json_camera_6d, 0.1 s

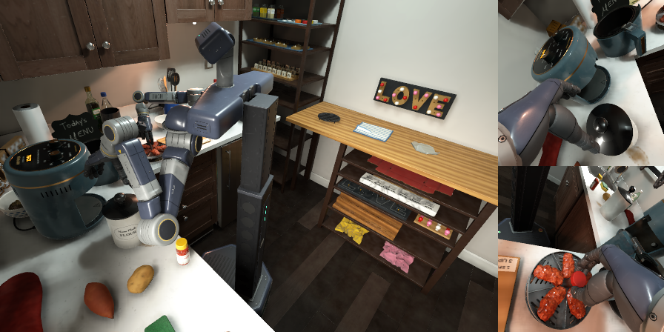R -547 -138 1428, -4 83 56, 30 55 -78, 25, tips 15 26 124, 24 66 126, 7 66 126, -10 40 63, -21 39 57. L -458 37 859, -5 83 56, 93 25 -28, 96, tips 15 12 123, 21 -106 124, 4 -106 125, -13 -107 122, -28 -104 102. Base. Camera 818, 5 -83 -56
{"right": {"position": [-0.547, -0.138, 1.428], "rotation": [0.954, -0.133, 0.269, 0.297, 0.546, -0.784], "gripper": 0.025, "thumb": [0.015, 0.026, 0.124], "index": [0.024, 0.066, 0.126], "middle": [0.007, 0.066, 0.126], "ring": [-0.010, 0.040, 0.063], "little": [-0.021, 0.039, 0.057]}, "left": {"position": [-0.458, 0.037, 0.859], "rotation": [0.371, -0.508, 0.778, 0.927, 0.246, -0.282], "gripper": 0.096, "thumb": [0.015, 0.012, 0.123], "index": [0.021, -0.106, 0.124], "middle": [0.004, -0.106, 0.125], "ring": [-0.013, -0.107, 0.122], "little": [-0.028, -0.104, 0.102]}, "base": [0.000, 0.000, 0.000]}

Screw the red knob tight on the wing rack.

{"right": {"position": [-0.547, -0.137, 1.428], "rotation": [0.980, -0.071, 0.188, 0.195, 0.561, -0.804], "gripper": 0.010, "thumb": [0.017, 0.044, 0.119], "index": [0.023, 0.055, 0.123], "middle": [0.006, 0.057, 0.122], "ring": [-0.010, 0.040, 0.060], "little": [-0.020, 0.040, 0.054]}, "left": {"position": [-0.458, 0.037, 0.859], "rotation": [0.371, -0.508, 0.777, 0.927, 0.246, -0.282], "gripper": 0.096, "thumb": [0.015, 0.012, 0.123], "index": [0.021, -0.106, 0.124], "middle": [0.004, -0.106, 0.125], "ring": [-0.013, -0.107, 0.122], "little": [-0.028, -0.104, 0.102]}, "base": [0.000, 0.000, 0.000]}
